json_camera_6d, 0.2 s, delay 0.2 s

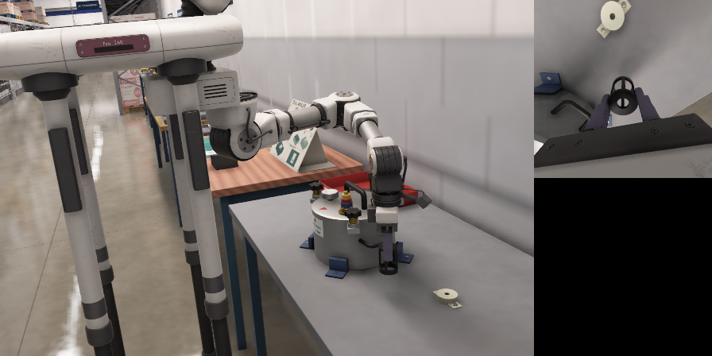R 289 173 1211, 9 95 29, -24 31 -92, 43. Base. Camera 660, -9 -95 -29
{"arm": {"position": [0.289, 0.173, 1.211], "rotation": [0.967, -0.012, -0.256, -0.241, 0.305, -0.921], "gripper": 0.043}, "base": [0.000, 0.000, 0.000]}

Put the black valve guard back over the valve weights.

{"arm": {"position": [0.269, 0.074, 1.215], "rotation": [0.967, -0.010, -0.256, -0.240, 0.307, -0.921], "gripper": 0.033}, "base": [0.000, 0.000, 0.000]}
